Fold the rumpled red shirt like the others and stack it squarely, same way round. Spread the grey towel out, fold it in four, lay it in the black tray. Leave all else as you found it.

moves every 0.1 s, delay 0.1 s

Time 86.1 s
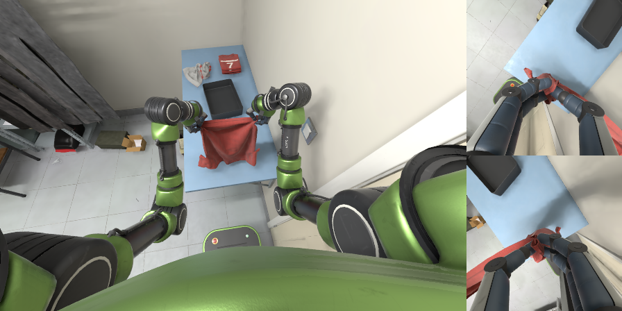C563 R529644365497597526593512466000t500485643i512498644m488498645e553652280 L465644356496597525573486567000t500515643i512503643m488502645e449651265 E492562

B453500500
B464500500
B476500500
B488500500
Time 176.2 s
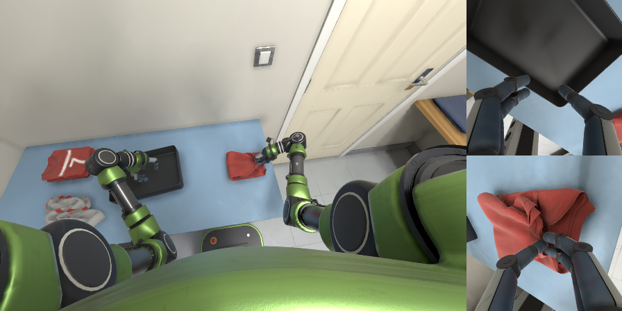C563 R535711349450587493586550513000t500495645i512507646m488507646e560655272 L406684322500600500566499575045t500531646i512470647m488470647e442657242 E492562

hold
R500499499501500498500t500529481i500477488
R500499499501500496500t500517488i500487492m500488493
R501498499501500493500t500494498i500506499m500507499
R502498499501500493500t500478500i500520500m500520501
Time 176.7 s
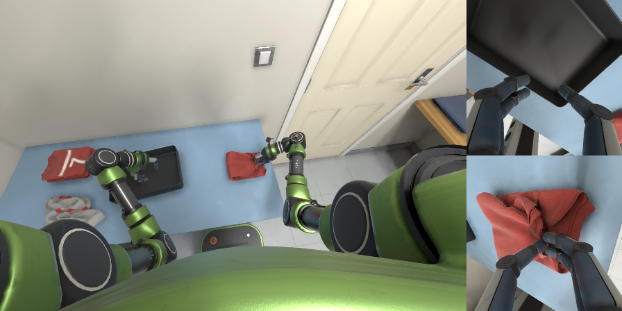C563 R535711349453588493587547513000t500494644i512507645m488507645e560655272 L406684322500600500566499575045t500531646i512470647m488470647e442657242 E492562

R503498500501500492500t500475501i500522501m500522501
R505499500502500492500t500480501i500517501m500517501
R506499500502500492500t500492500i500507500m500507500
R507499500501500492500t500499500i500502500
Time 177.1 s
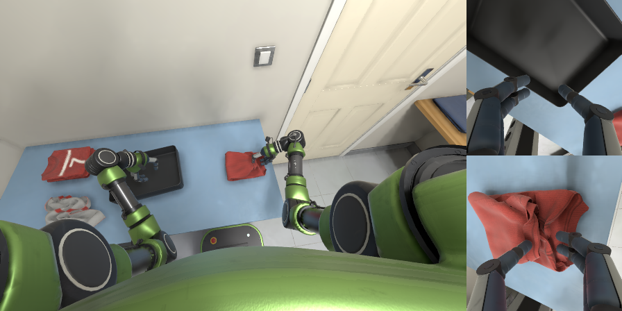C563 R537711349462592495591539514041t500470645i512528646m488528646e559655270 L406684322500600500566499575045t500531646i512470647m488470647e442657242 E492562

R507498500501500493500
R507498500501500492500m500499500
R506498500501500493500
R506498500501500492500
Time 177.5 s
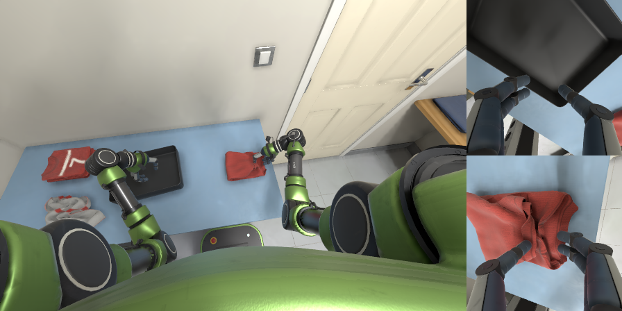C563 R539711349469595496594532514040t500471645i512528646m488528646e559655270 L406684322500600500566499575045t500531646i512470647m488470647e442657242 E492562

R506499500501500492500
R507499500501500492500
R507499500501500492500
R507499500501500493500
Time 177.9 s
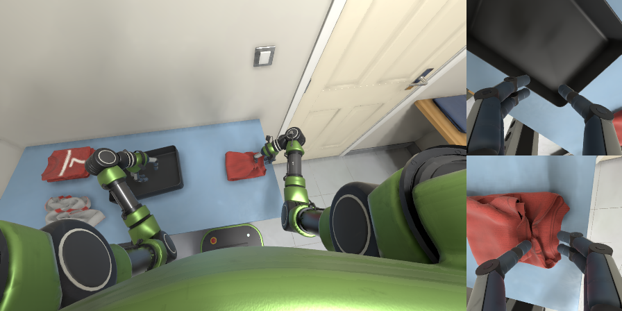C563 R541710350477597497596523514040t500471645i512528646m488528646e559655269 L406684322500600500566499575045t500531646i512470647m488470647e442657242 E492562

R506499500501500495500
R507499500
R507499500
R507499500
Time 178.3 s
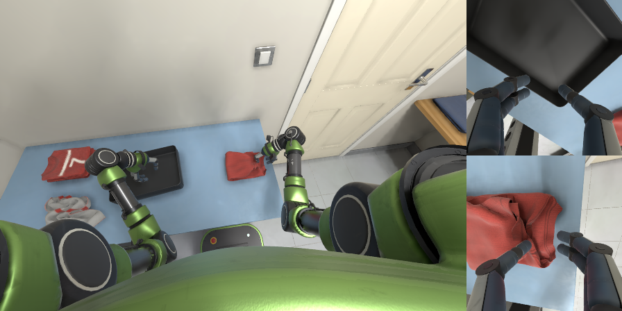C563 R544710350482598498597518515040t500471645i512528646m488528646e558655269 L406684322500600501566499575045t500531646i512470647m488470647e442657242 E492562

R505499500
hold
hold
hold
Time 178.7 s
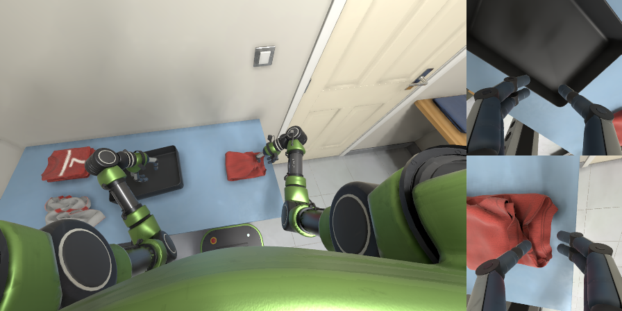C563 R545710350482598497597518515040t500471645i512528646m488528646e559655269 L406684322500600500566499575045t500531646i512470647m488470647e442657242 E492562

R502497499500501499500 L504499500500501500500t500504500i500496500m500496500
R503494498500503498500 L508499502500502500500t500510500i500490500m500489500
R505490497500505496500 L514499503500504501500m500490500
R506487496500507495500 L519500505500505501500
R508483495501510493500 L525500506500506500500
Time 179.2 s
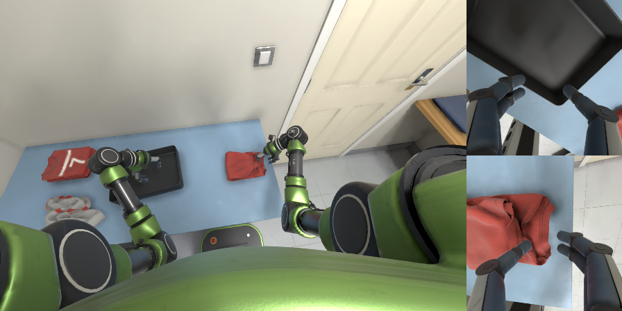C563 R546708350485599498598515511040t500471645i512528646m488528646e559656268 L409684323500600500568500573062t500540646i512461647m488461647e442657242 E492562

R510481494501512492500 L530500508500508500500
R511481492500513491500 L534499508500509500500
R512481491500514491500 L535499509500509500500
R512482489500514492500 L536500509500510500500
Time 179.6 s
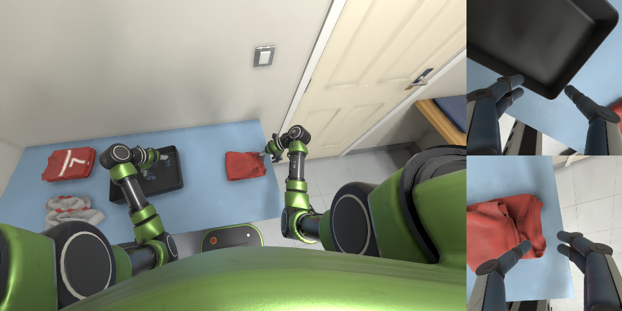C563 R549703348494600500600506498040t500471645i512528646m488528646e558656264 L419684326499600500574500567064t500541646i512460646m488460647e443657241 E492562

R512483487500515494500 L536500509500511500500
R512484485500515497500 L537501508500512500500
R513486483500516498500 L537502508500513499500
R513486482500516500500 L537504508500513499500
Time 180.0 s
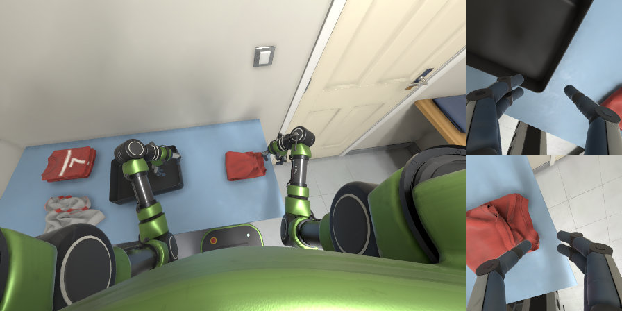C563 R553697344500600500598500482040t500471645i512528646m488528646e557657258 L430685329499600500582501557064t500541646i512460646m488460647e444657242 E492562

R514487480500517500500 L537506508500514499500
R514488478500517500500 L537508507500514500500
R515489476500517500500 L538508507500514500500
R515489474500516500500 L538509507500514499500
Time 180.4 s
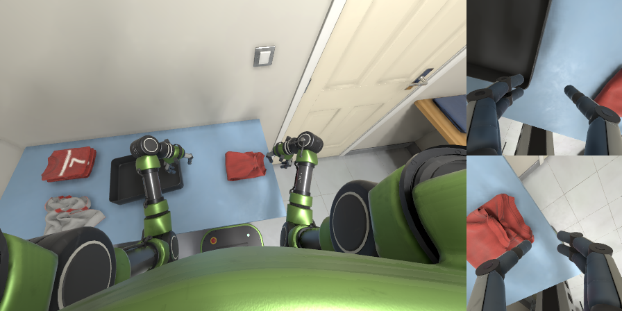C563 R559693337500600500592500462040t500471645i512528646m488528646e555657249 L444687332499600499591501542064t500541646i512460646m488460647e445657244 E492562

R515490473500516500500 L538510507500514499500
R514491474500515500500 L534510506500512499500
R512493476500513499500 L530509505500511500500
R509495481500510499500 L523507503500508499500
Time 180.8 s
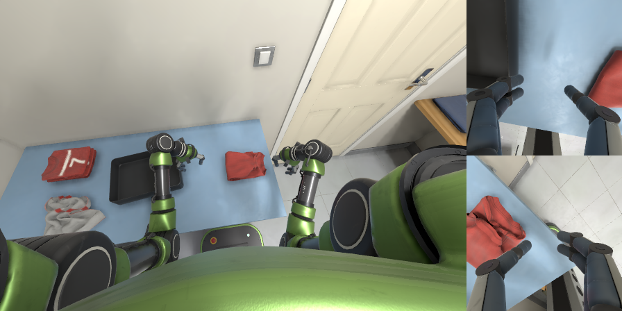C563 R563690330500600500585501448040t500471645i512528646m488528646e553657242 L454690334499600499595501530064t500541646i512460646m488460647e445657246 E492562

R507497485499507499500 L518505502501506499500
R504498491499504500500 L511503501
L506501500501502500500
R501499497500501500500 L501500499500501500500
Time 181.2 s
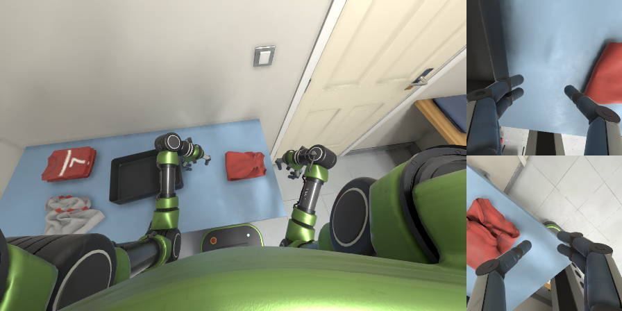C563 R565689326500600500581500441040t500471645i512528646m488528646e550656237 L460692335500600500597500524064t500541646i512460646m488460647e446656247 E492562

L500500499
hold
hold
R496499502501500501500t500504500i500495500m500496500
R492500504503500503500
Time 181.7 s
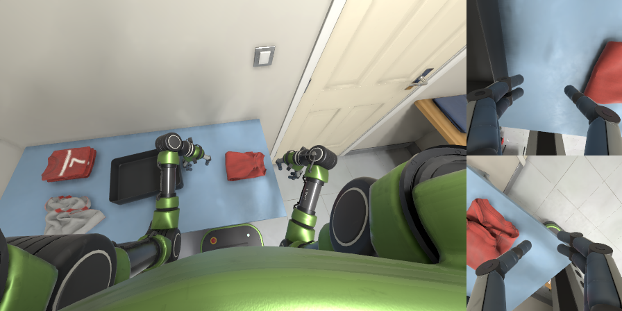C563 R565689326500600500581500441040t500471645i512528646m488528646e550656237 L460692335500600500597500523064t500541646i512460646m488460647e446656247 E492562

R487500508504500506500t500504500m500496500
R483500511506500508500t500504500i500495500m500496500
R478500514507500510500t500504500m500496500
R474500517509500512500t500504500i500496500m500496500
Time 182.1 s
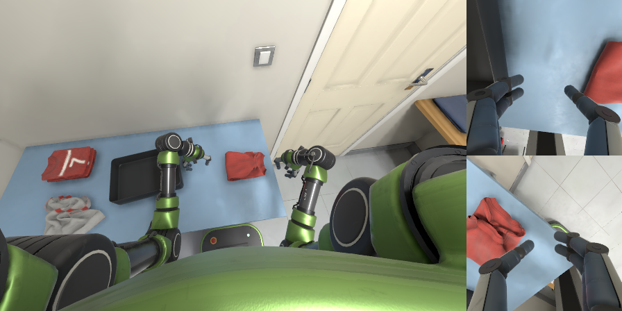C563 R562690328495600503580506441030t500476645i512523646m488523646e550656237 L460692335500600500597500523064t500541646i512460646m488460647e446656247 E492562

R472501517510500513500t500504500i500496500m500496500
R471501518511500513500t500504500i500496500m500496500
R471501517511500513500t500504500i500496500m500496500
R472502516510500514500t500504500i500495500m500496500
